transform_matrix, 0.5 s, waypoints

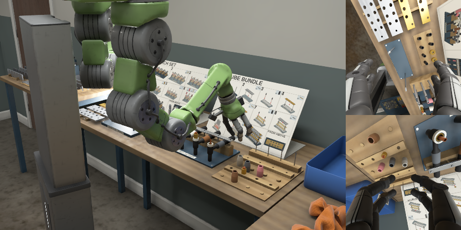R 528 -56 1000, 40 -3 -91, 9 100 1, 33, tips 19 -24 147, 18 25 147, -18 24 147, -18 -24 147. L 301 588 1069, 0 0 -100, 100 -9 0, 126, tips 18 74 147, 18 -74 147, -18 -74 147, -18 74 147. Base. Camera -263 -995 1529, 44 82 -35, 88 -48 0
right matrix: -0.911 0.087 0.404 0.528 0.083 0.996 -0.028 -0.056 -0.405 0.008 -0.914 1.000; gripper: 0.033; thumb: 0.019 -0.024 0.147; index: 0.018 0.025 0.147; middle: -0.018 0.024 0.147; ring: -0.018 -0.024 0.147
left matrix: 0.090 0.996 -0.001 0.301 0.996 -0.090 0.001 0.588 0.001 -0.001 -1.000 1.069; gripper: 0.126; thumb: 0.018 0.074 0.147; index: 0.018 -0.074 0.147; middle: -0.018 -0.074 0.147; ring: -0.018 0.074 0.147
base: 0.000 0.000 0.000

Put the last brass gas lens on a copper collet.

right matrix: -0.860 -0.195 0.472 0.549 -0.170 0.981 0.094 -0.096 -0.481 0.001 -0.877 0.951; thumb: 0.019 -0.024 0.146
left matrix: 0.090 0.996 -0.001 0.301 0.996 -0.090 0.001 0.589 0.001 -0.001 -1.000 1.068
